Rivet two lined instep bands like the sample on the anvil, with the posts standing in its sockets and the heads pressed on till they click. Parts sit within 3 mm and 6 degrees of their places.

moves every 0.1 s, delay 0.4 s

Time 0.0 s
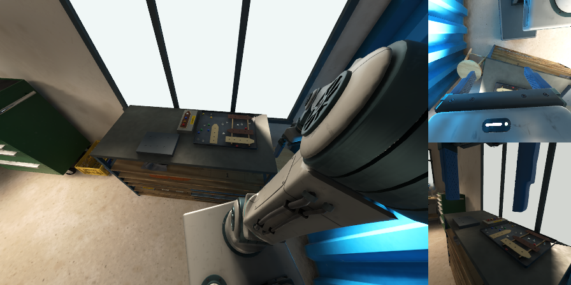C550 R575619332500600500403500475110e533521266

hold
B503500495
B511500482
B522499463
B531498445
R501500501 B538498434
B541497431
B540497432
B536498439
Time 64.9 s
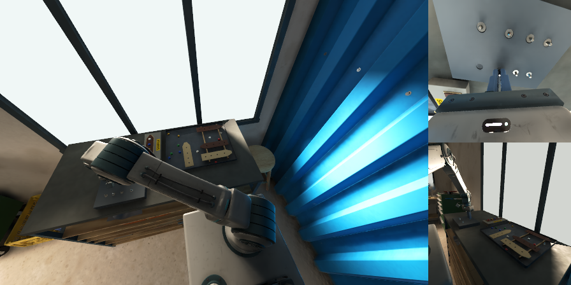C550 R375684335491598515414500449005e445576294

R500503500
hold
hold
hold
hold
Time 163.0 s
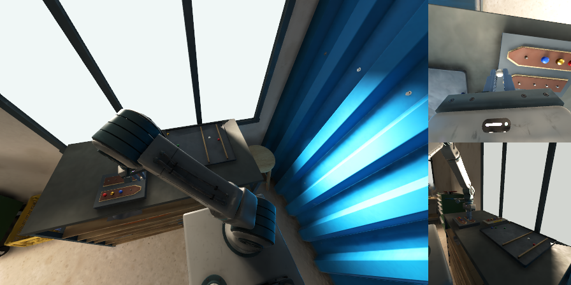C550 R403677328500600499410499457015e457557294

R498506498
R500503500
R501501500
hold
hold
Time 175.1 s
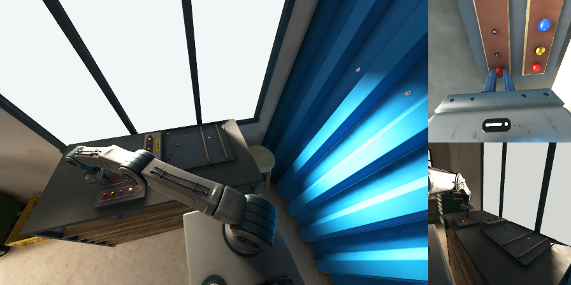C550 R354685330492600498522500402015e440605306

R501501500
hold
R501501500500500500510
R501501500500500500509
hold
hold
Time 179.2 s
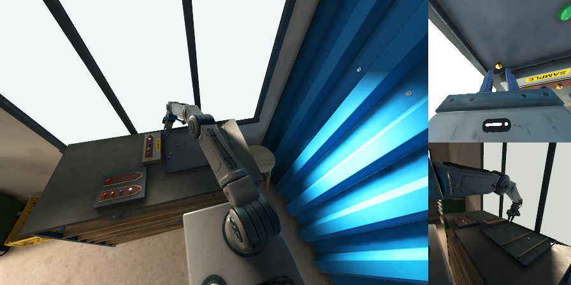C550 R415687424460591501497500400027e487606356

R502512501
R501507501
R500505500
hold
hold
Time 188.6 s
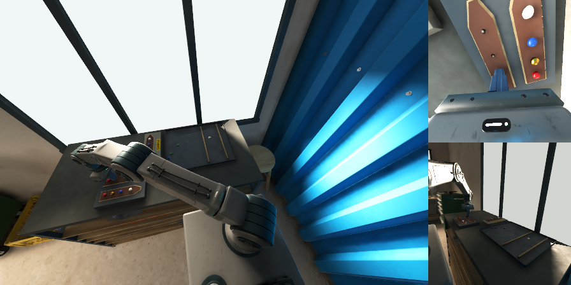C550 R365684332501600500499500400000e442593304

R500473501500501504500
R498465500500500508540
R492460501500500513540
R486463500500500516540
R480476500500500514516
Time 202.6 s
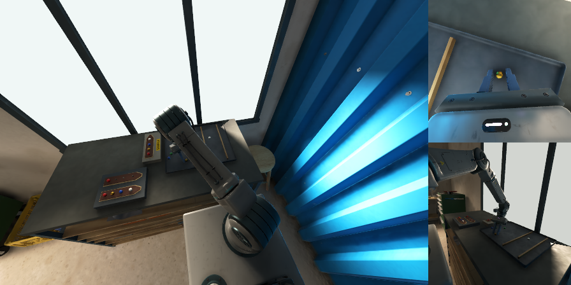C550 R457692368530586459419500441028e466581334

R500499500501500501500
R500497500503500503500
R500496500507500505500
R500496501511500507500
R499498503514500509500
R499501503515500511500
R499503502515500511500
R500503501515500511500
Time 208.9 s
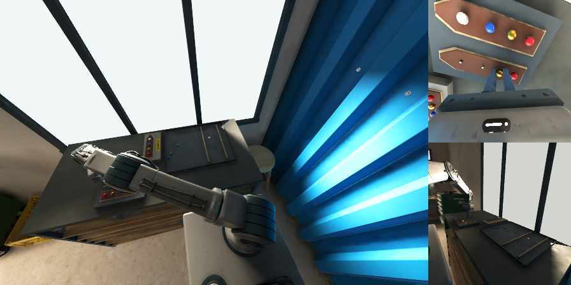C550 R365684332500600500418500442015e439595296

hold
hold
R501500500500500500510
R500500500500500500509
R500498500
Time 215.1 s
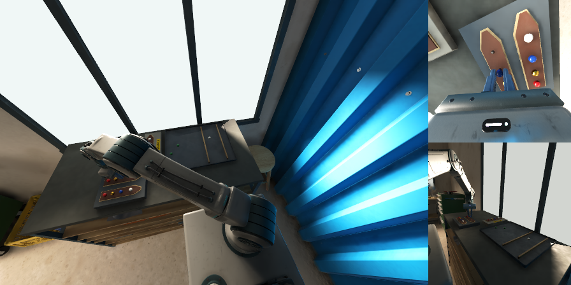C550 R375681335501600500495500400015e446581301

hold
R500502500
R500505500
R500509499
R500510500
R501512500
R501515500
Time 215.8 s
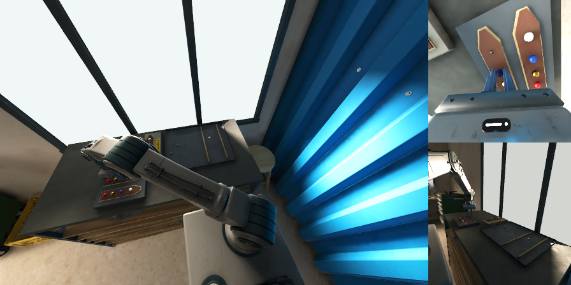C550 R375682334501600500495500400015e445582301

R500514500
hold
R500505500
R500501500
R500500500
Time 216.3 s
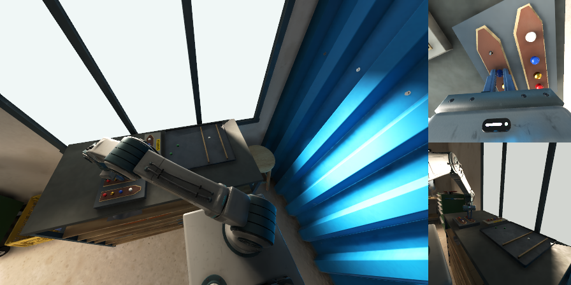C550 R374685335500600500495500400015e444584302

hold
hold
R500500500500500500510
R500500500500500500508
hold
hold
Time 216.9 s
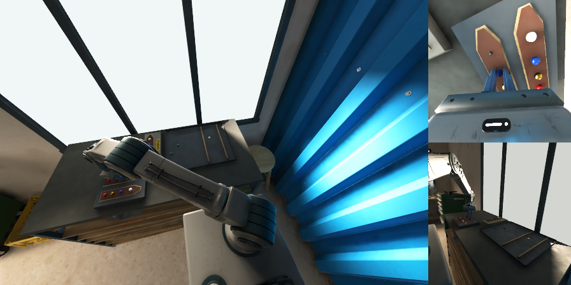C550 R375685334501600500495500400015e444584301

R501496500
R501490501
R506484505500501500500
R517481511500503500500
R529483520500506500503
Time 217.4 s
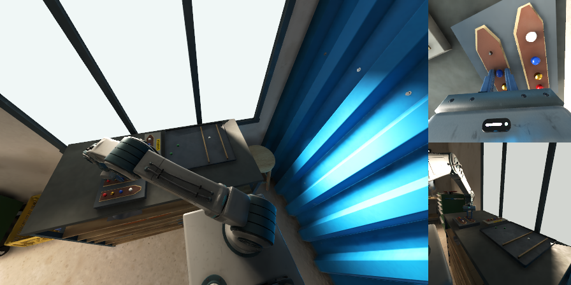C550 R375685334501600500495500400023e444584301

R539488527500509500500
R545495531500510500500
R547498532500510500500
R547499533500510500500e518483514
R547500533500510500500e517486514
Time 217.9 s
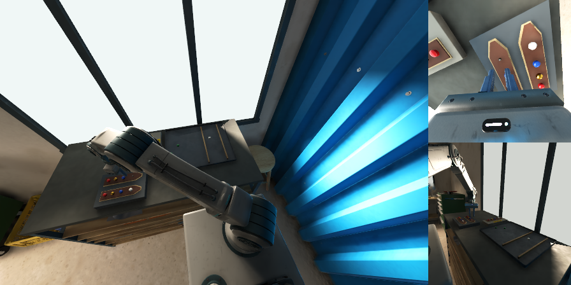C550 R383678340500600500489500401026e448576303

R547500533500511500500
R547500532500511500500
R547500532500510499500
R547500532500510499500
R547500532500510500500
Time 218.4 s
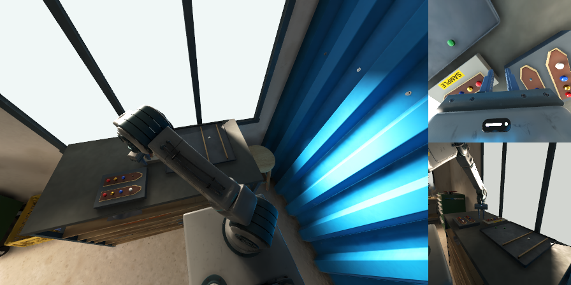C550 R407677357500600500472500404026e458565310

R547500533500510500500
R547499533500510500500
R547500532500511500500
R547500532500511500500e518500517
R547500533500510500500e517502517
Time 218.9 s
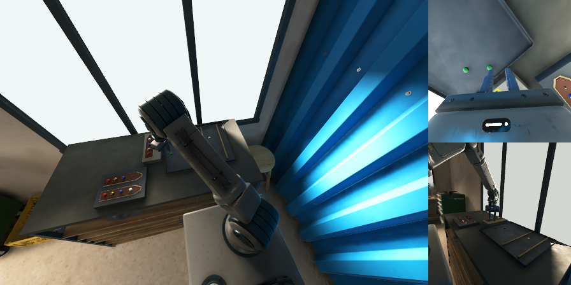C550 R431677374500600500454500411026e468560319

R546500533500510500500
R547500533500510500500
R548500533500511500500
R548500532500511500500
R547502532500510500500
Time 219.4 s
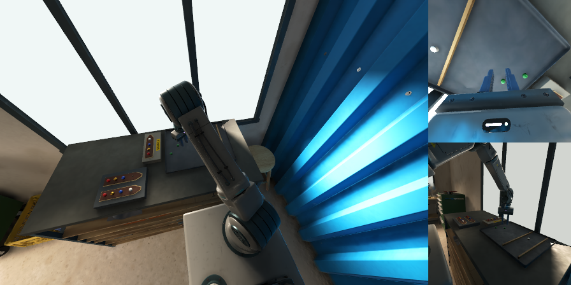C550 R455677391500600500439500421026e479560329

R546507532500510500500
R540514529500509500500
R532523522500507500500
R520527514500504500500
R509526506
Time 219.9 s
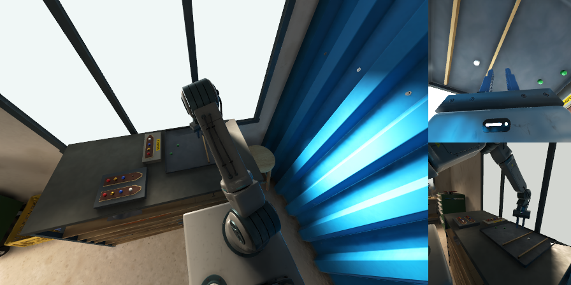C550 R479677408500600499425499434026e490563340

R501520502501501500500
R499515500
R500510500
R500506500
R500503500
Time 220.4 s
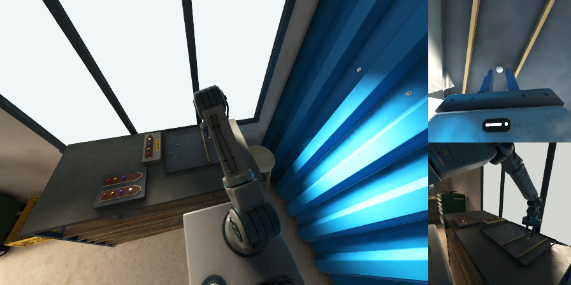C550 R490689416499600499419499441026e496573349

R500501500
R501500500
hold
hold
R500500500500500499474
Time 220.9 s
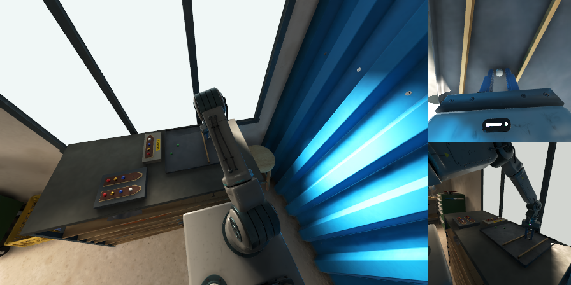C550 R490693416499600500419499441026e496576351

hold
R500500500500500500500
hold
hold
hold
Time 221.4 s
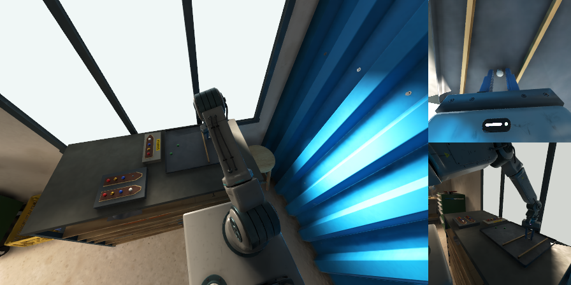C550 R490693416500600500419500441015e496576351

R500493499
R499486499e496492494
R494475496
R487470491
R476469482
R466474474
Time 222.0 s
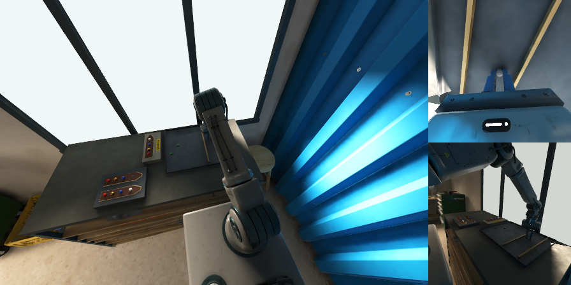C550 R491692416500600500419500441015e496575350

R458484469
R456493467
R456499467
R455500467
R455500467
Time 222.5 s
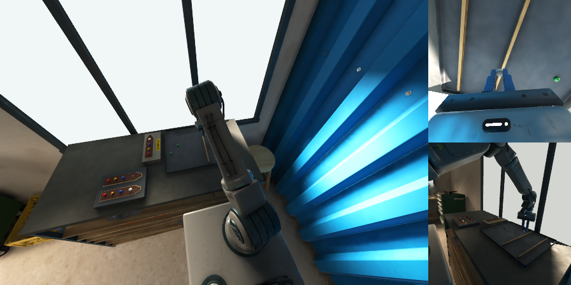C550 R481678410500600500419500441015e491565342

R455500466
R455499466e476498476
R455500467e476500476
R455500467e477501477
R456500467
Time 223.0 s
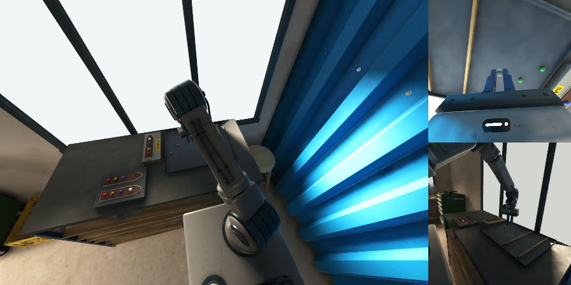C550 R459677392500600500419500441015e480560330

R455500466
R455500466
R455500466
R455499467
R455500467
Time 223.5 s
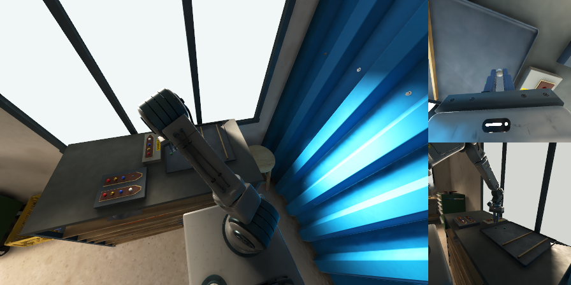C550 R436677375500600500419500441015e468560318

R455500466
R455500466
R456501467e481515478
R459503470
R464506473
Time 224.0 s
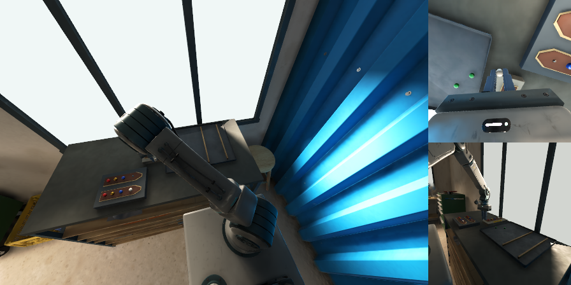C550 R413677357500600500419500441015e458563306

R473508481
R483510487
R492509494
R497506498
R500503500
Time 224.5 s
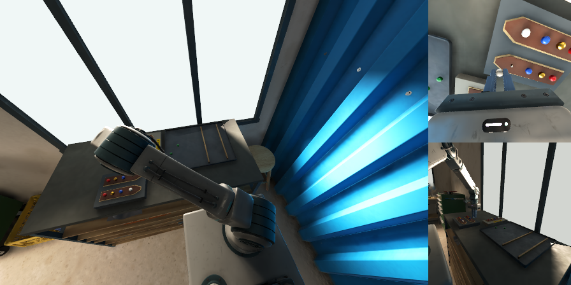C550 R391678341500600500419500441015e449570296

hold
hold
R500500500
R500501500
R500503500
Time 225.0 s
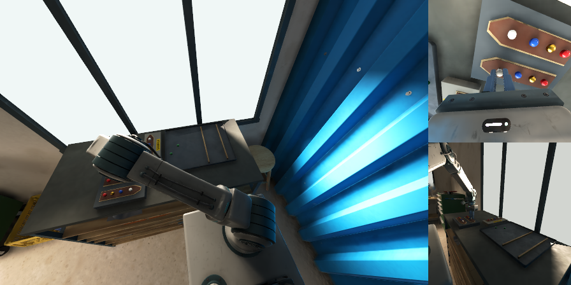C550 R387682338500600500419500441015e446574295

R500505499
R500508499
R500510499
R501512500
R501514500
R501513499
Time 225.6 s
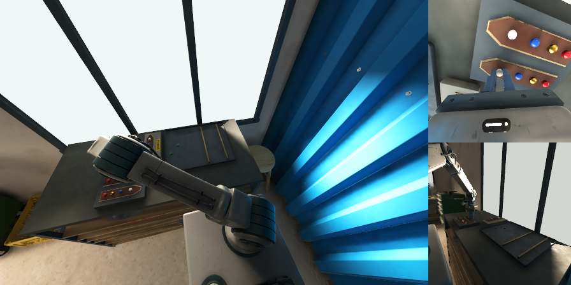C550 R386683337500600500419500441015e446575295

hold
R501506499
R501502499
R501501499
hold
hold
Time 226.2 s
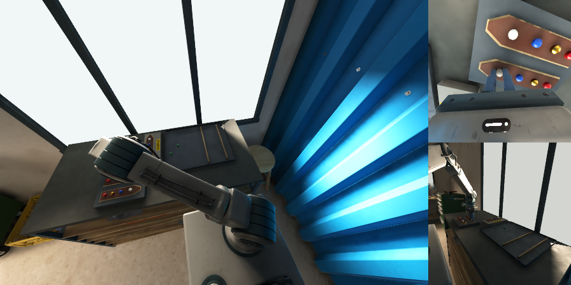C550 R386685338500600500419500441015e445577296

R500501500500500500510
R500501500500500500509
R500500500
R501499500
R501496500
R501492501
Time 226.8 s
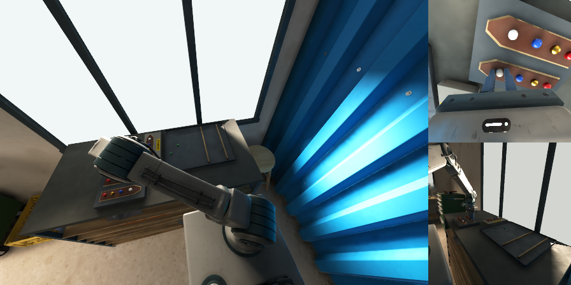C550 R386685337500600500419500441025e446576296

R500483501
R500474500500499500500
R498466499500498500537
R495460498500496500500
R489458495499496499500
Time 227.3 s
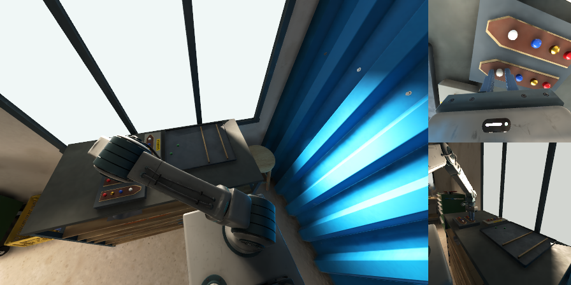C550 R387684337500600500419500441024e446575295

R482460492499496499500
R474470489500496500500
R469484487500496500500e489516494
R471496486500496500500
R476501489
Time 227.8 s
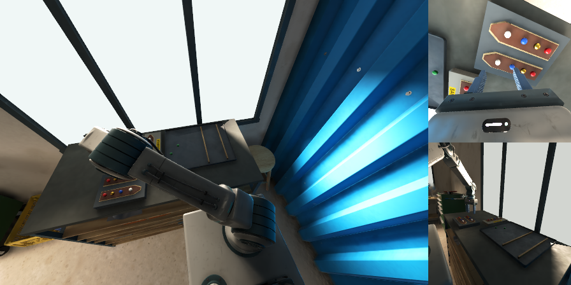C550 R384666337500600500422500438061e450568294

R484500494
R491500497
R496500499
hold
hold
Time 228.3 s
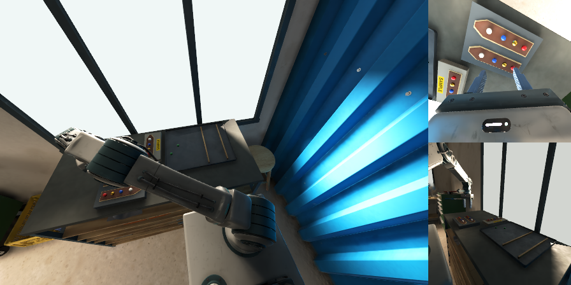C550 R371658330501600500426500433061e446574292

hold
hold
hold
hold
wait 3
R500500499500499500500
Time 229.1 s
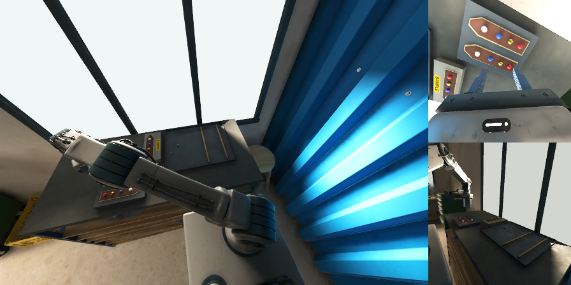C550 R368658330500600500426500433061e444577292

hold
hold
hold
hold
hold
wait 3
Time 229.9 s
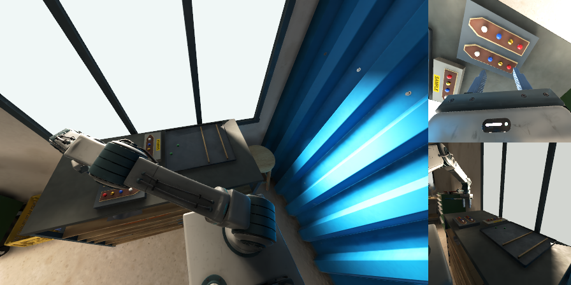C550 R368658329500600500426500432061e444577292

hold
hold
hold
hold
hold
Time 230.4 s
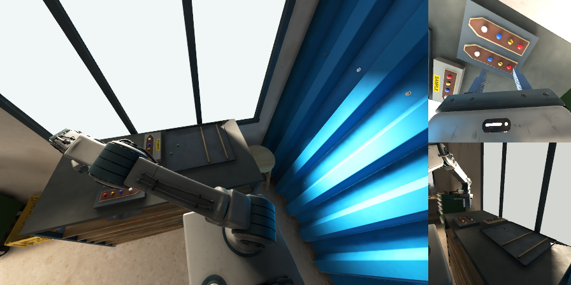C550 R368658329500600500426500432061e444577292

done
